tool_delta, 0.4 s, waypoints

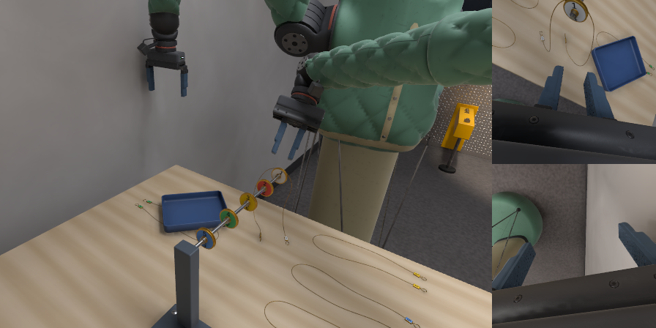R -235 288 1029, 0 100 0, -93 0 36, 110. L 108 312 665, -32 78 -54, -94 -19 29, 29. Camera 473, 3 47 88, 100 -7 0

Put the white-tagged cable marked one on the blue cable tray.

R500500500 L516455542493505503499
